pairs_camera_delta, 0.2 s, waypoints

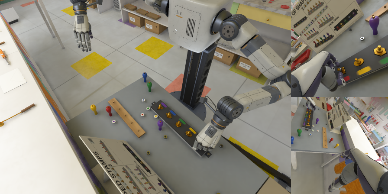R -300 -295 943, 5 63 77, 7 77 -64, 96, tips 15 -12 123, 21 106 124, 4 106 125, -13 107 122, -28 104 102. L 247 213 783, 5 63 77, 73 -55 41, 11, tips 17 -28 107, 18 -63 108, 6 -44 65, -10 -42 58, -22 -41 52. Base. Camera 1638, -5 -63 -77

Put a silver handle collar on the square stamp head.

R: position x=+0 y=+0 z=+0 ring ring_x=+0 ring_y=+0 ring_z=+0 | L: position x=+0 y=+0 z=+0 grip=+5 thumb thumb_x=+0 thumb_y=+2 thumb_z=+0 index index_x=+0 index_y=-4 index_z=+0 middle middle_x=+0 middle_y=+0 middle_z=+6 ring ring_x=+0 ring_y=+3 ring_z=+4 little little_x=+1 little_y=+2 little_z=+3 | base forward=+0 left=+0 turn_left=+0.0
